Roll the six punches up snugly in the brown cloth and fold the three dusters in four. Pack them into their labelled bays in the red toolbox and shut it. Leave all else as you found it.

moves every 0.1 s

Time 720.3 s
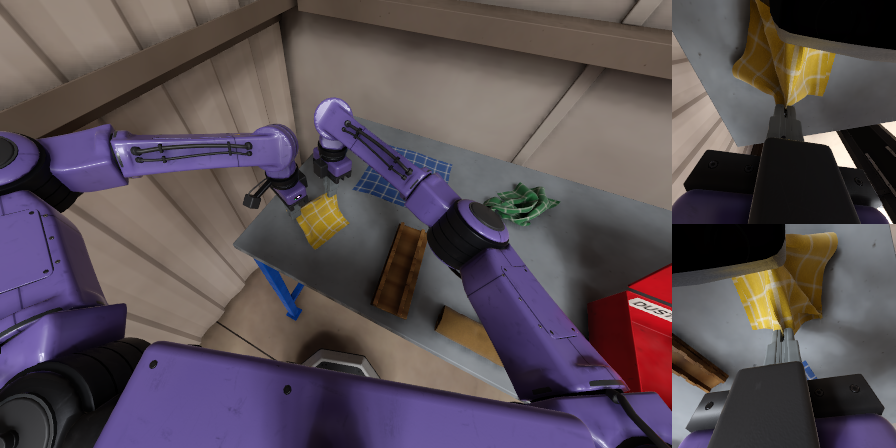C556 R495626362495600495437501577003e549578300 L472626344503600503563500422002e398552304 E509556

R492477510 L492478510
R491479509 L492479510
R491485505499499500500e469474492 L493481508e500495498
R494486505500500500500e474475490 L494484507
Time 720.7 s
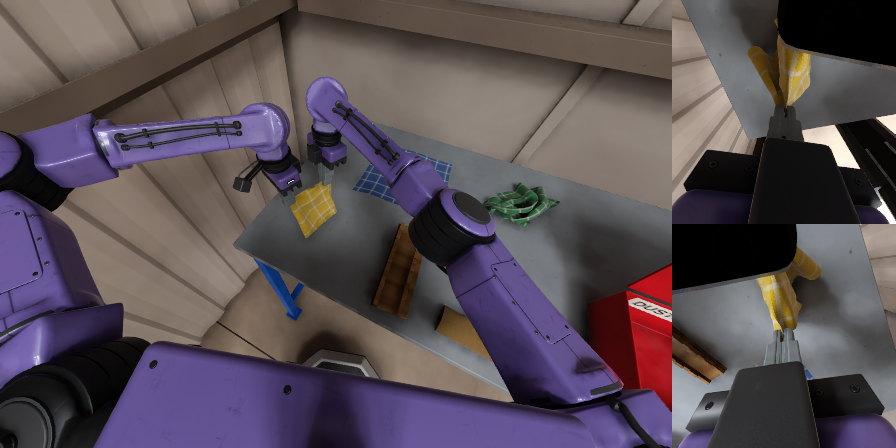C556 R492618366495600495437500577003e539570298 L469618347503600503563500422002e397551302 E509556

R499488506502501500500e485482495 L496490504
Re495492499 L498494503
L500497502
L500498501
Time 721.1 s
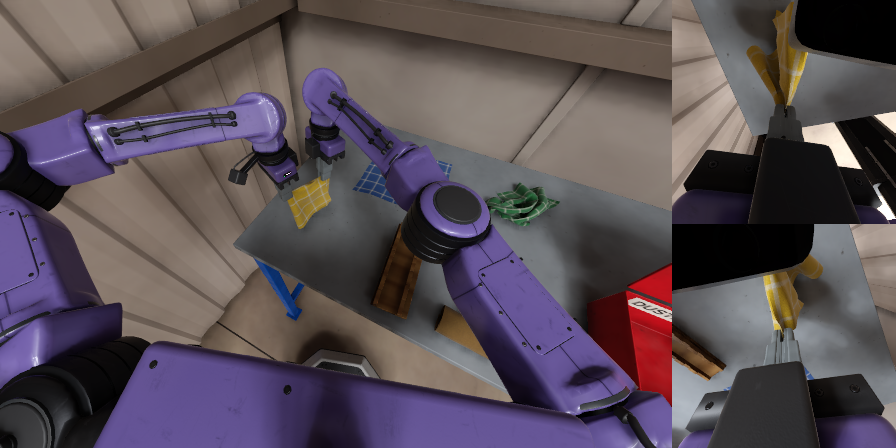C556 R491615367495600496437499578003e535566297 L468614349503600503563500422002e396550302 E509556

hold
hold
hold
hold
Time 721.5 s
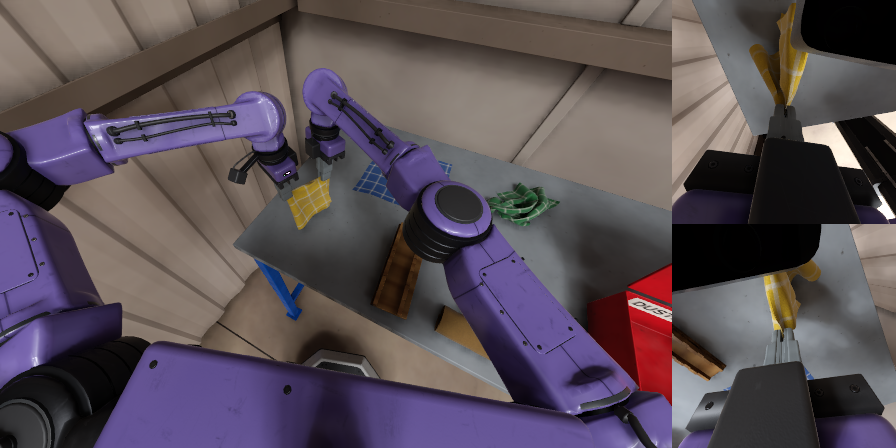C556 R491615367495600496437499578003e536566297 L468614349503600503563500422002e396550302 E509556

R501500500
hold
hold
hold
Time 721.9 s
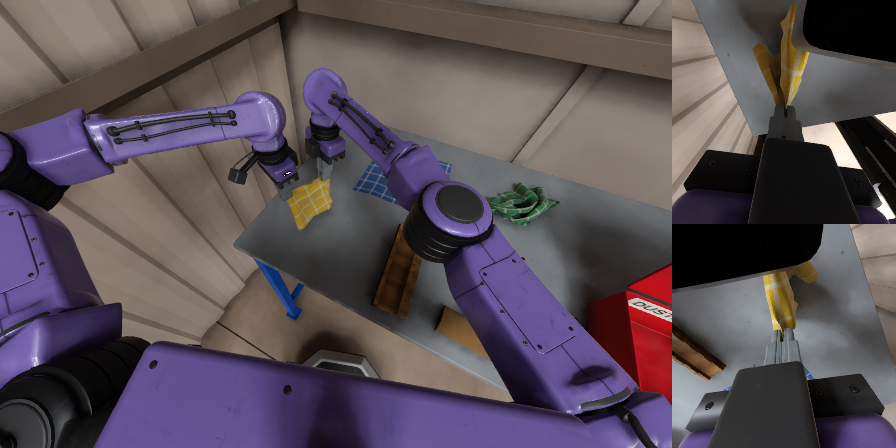C556 R491615367495600496437499578003e536566297 L467614349503600503563500422002e396550302 E509556

hold
hold
hold
hold
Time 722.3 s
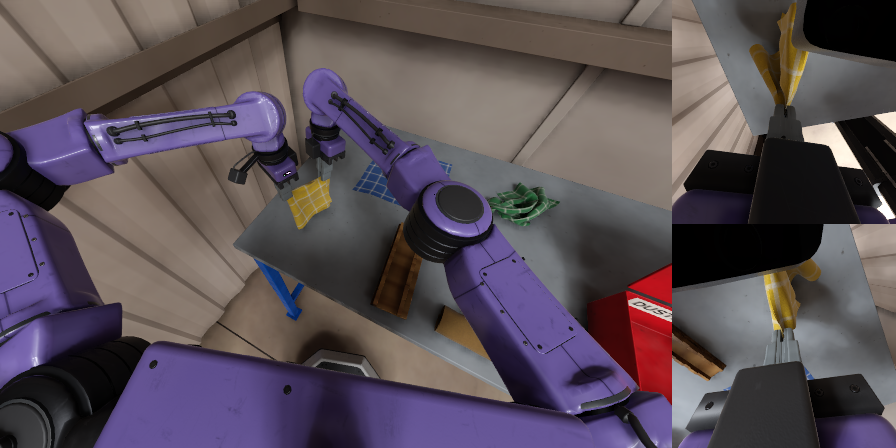C556 R491615367495600496437499578003e536566297 L467614349503600503563500422002e396550302 E509556

hold
hold
hold
hold
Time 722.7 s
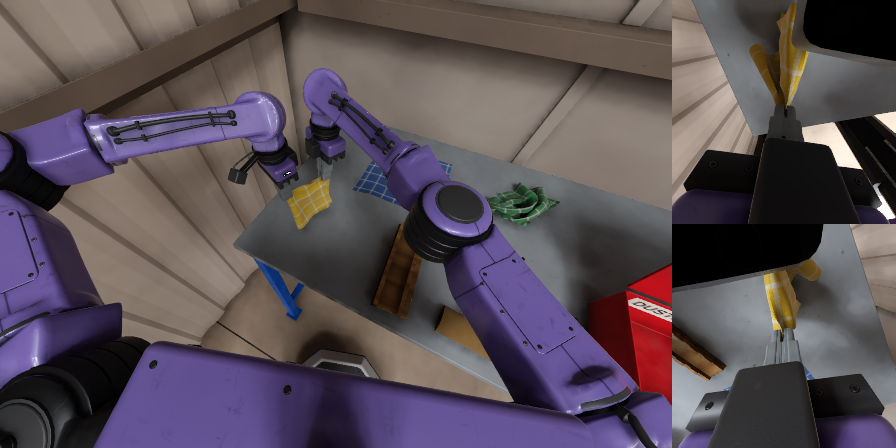C556 R491615367495600496437499578003e536566297 L468614349503600503563500422002e396550302 E509556

hold
hold
hold
hold
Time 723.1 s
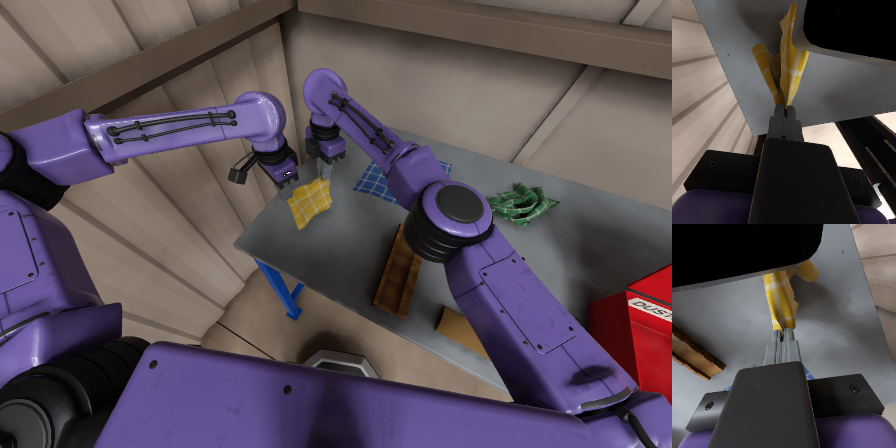C556 R491615367495600496437499578003e536566297 L467614349503600503563500422002e396550302 E509556

R501500498 L502500498
R503500496 L503501496
R507501493 L507502492
R510502489500500501500e538495510 L510503488
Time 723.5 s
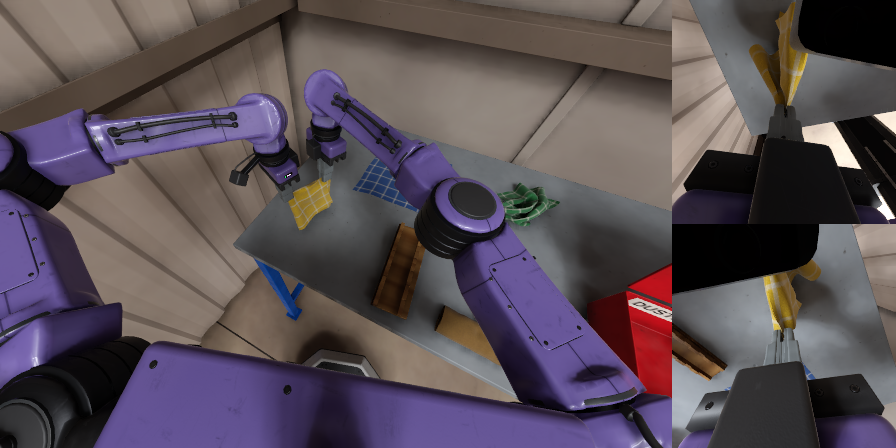C556 R492615366495600497437499578003e542566299 L469614348503600503563500422002e397550302 E509556

R513503485e546497507 L514505483501500501500
R516505481501500502500e551497506 L516507480
R517506479501500503500 L517508478502500502500
R518508478502500503500 L518510478503500503500
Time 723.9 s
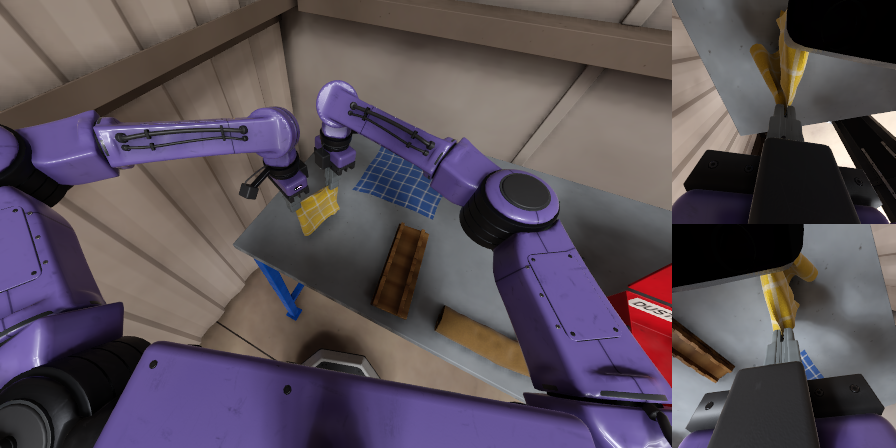C556 R496616361493600498437497578003e560565301 L473616342502600504563502422002e399549303 E509556

R518510479503500504500 L518511478505500504500
R518513479505500504500 L517513479506500505500
R517515480506500505500 L516515480506500505500
R515517481507500506500e543513490 L515517481507500506500e521497511
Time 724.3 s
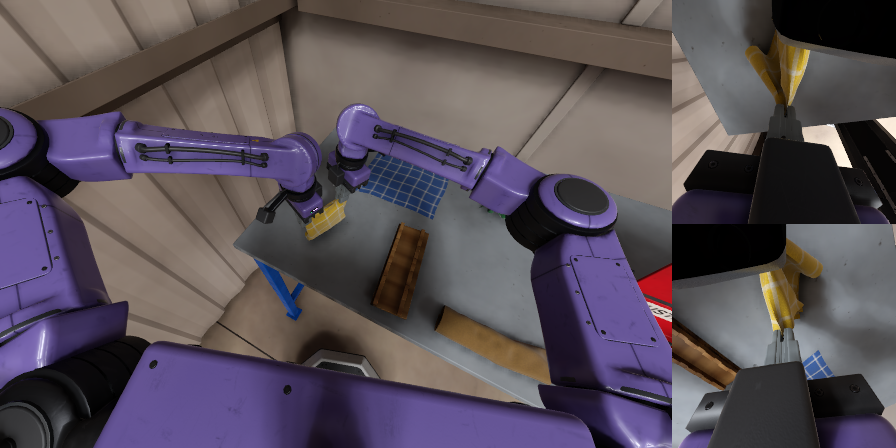C556 R503621352488599504438489577003e577566299 L480621334495599511563512423002e405546306 E509556

R514518482508500507500e541517488 L514518482508500506500e524496511
R513519483509500507500 L513519483509500507500e529494511
R513520484509500507500 L513520484509500507500e534493511
R513521484509500508500 L512521484510501508500e538495511
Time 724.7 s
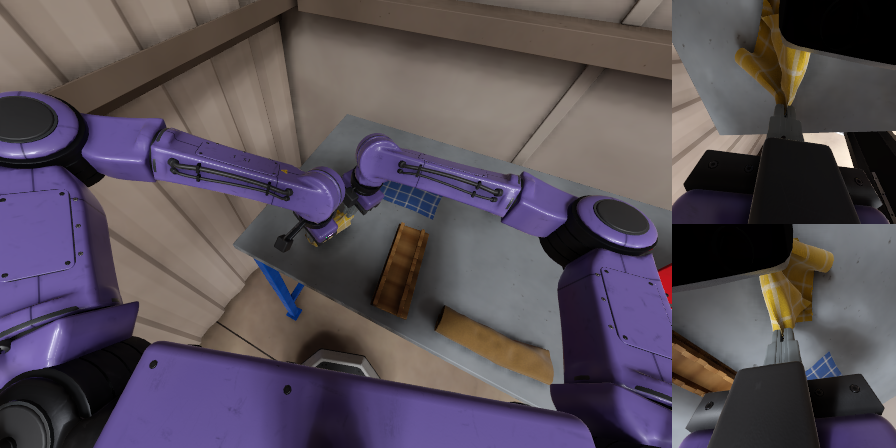C556 R508628346479597515439475575003e592572294 L485628327487597522561525425002e415544310 E509556

R512522486510500509500 L511522485510501508500
R511523487511500509500 L511522487510500508500
R510523488511500509500 L510522488510500508500
R509523488510500508500 L509522489511500508500
